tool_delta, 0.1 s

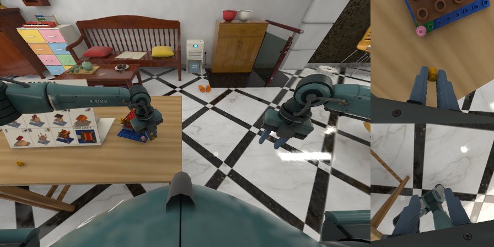R 299 363 256, 0 100 -1, 91 0 -42, 39. L -147 438 343, 1 100 0, 78 -1 63, 15. Base. Head -1 46. Camera 508, 0 72 69, 100 0 0

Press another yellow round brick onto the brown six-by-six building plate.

R500500500 L536488460501501506485 B500500500
